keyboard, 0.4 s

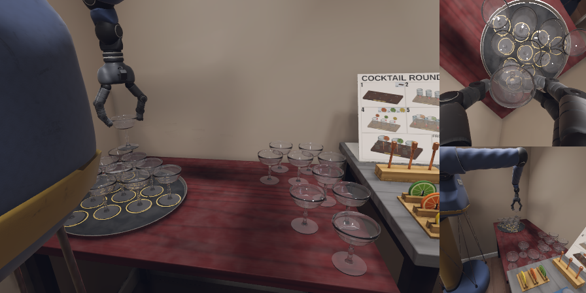R -329 190 849, 1 100 -1, -84 0 -55, 80, tips 0 -54 177, 15 49 178, -15 49 178. Camera 446, -1 34 94, 100 3 0

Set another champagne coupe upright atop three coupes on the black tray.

> a38 f9 w19 x15
